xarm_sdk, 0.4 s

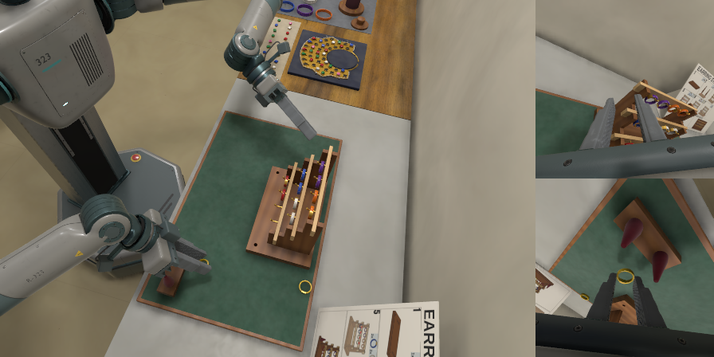R 628 -225 65, 49 25 -83, -74 63 -24, 30. L 716 149 186, 88 -22 -42, 15 -72 68, 35. Base. Camera 826 -407 828, -19 50 -84, 89 45 7
right.set_servo_cartesian([627.5, -225.3, 64.8, -163.7, 30.0, -122.4])
right.set_gripper_position(197)
left.set_servo_cartesian([716.1, 148.9, 186.0, 121.6, -36.7, 56.1])
left.set_gripper_position(232)
base.move(0.0, 0.0, 0.0)

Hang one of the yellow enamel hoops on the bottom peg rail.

right.set_servo_cartesian([640.0, -174.6, 78.4, -138.0, 21.5, -84.1])
right.set_gripper_position(0)
left.set_servo_cartesian([716.1, 148.9, 186.0, 121.5, -36.7, 56.1])
